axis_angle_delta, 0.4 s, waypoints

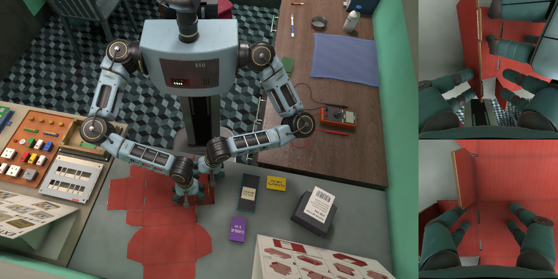R 462 -9 821, 13 4 -99, 9 -100 -3, 70, tips 19 -43 131, 19 43 131, -19 44 131, -19 -44 132. L 377 43 852, 3 -28 -96, 9 -96 28, 40, tips 19 28 113, 19 -28 112, -19 -28 112, -19 28 113. Base. Camera 748 104 1834, -47 -4 -88, -3 100 -3

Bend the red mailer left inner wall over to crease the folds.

right position: 0.0 -0.6 0.1; rotation: 1.00 0.04 0.01 16.8; gripper: 7.0; thumb: 0.0 0.0 0.0; index: 0.0 -0.1 -0.1; middle: 0.0 -0.4 0.2; ring: 0.0 0.0 -0.1
left position: 0.2 -1.4 -0.4; rotation: -1.00 -0.05 -0.01 1.9; gripper: 4.0; thumb: 0.0 0.0 0.0; index: 0.0 0.0 0.0; middle: 0.0 0.0 0.0; ring: 0.0 0.0 0.0
